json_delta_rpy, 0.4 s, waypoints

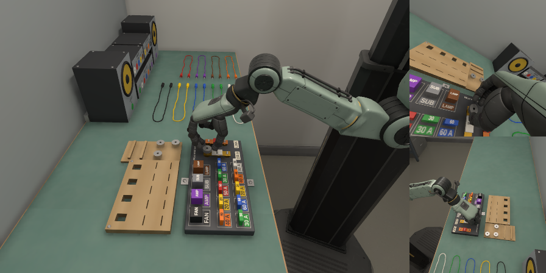R 203 -478 67, 0 0 -100, 6 -100 -1, 26, tips 20 34 149, 30 78 150, 8 79 150, -13 48 79. Base. Camera 692 -286 525, -72 -29 -63, -39 92 2

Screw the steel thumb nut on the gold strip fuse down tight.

{"arm": {"position": {"x": 0.3, "y": -0.4, "z": 1.5}, "rotation": {"roll": -0.2, "pitch": -0.2, "yaw": 29.5}, "grip": 0.02, "thumb": {"thumb_x": 0.8, "thumb_y": 12.5, "thumb_z": -3.0}, "index": {"index_x": -0.5, "index_y": -5.5, "index_z": -1.0}, "middle": {"middle_x": -0.5, "middle_y": -7.3, "middle_z": -2.3}, "ring": {"ring_x": 0.0, "ring_y": 0.2, "ring_z": -1.1}}, "base": {"forward": -0.1, "left": 0.0, "turn_left": 0.0}}
